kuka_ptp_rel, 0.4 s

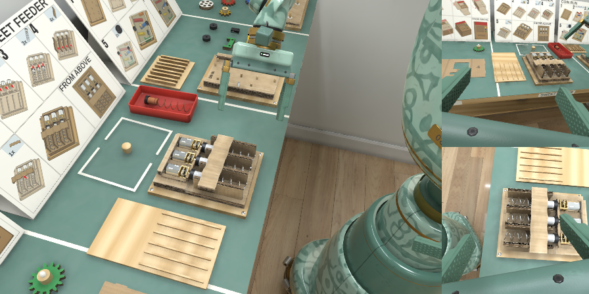R joints 55 78 -89 126 -129 33 -24, 359 -244 969, 36 49 -79, 91 -37 18, 110. L joints -27 35 -1 132 95 -39 127, 333 163 1036, 61 -76 -24, -79 -61 -10, 110. Torso joints 441. Base. Camera 611 238 1459, -24 -62 -75, -94 35 2

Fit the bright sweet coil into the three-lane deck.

R: PTP_REL {A1 -0.69, A2 1.16, A3 0.00, A4 0.40, A5 0.74, A6 -2.90, A7 0.11}
L: PTP_REL {A1 -0.05, A2 -0.02, A3 0.01, A4 0.06, A5 -0.06, A6 0.01, A7 0.01}
